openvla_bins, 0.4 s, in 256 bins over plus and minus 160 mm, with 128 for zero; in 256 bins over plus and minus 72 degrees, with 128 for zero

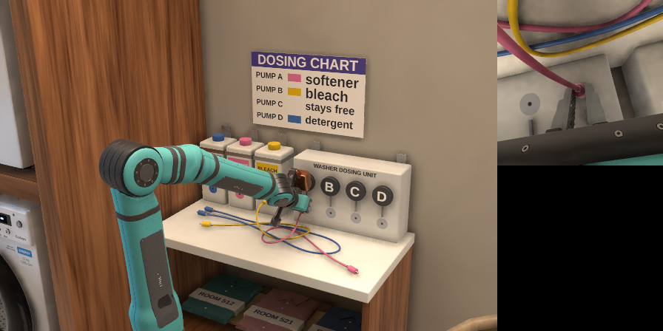R 182 147 1971, 43 33 84, -85 -16 50, 15. Camera 859, -3 -94 -33

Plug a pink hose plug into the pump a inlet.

132 125 134 128 128 128 1
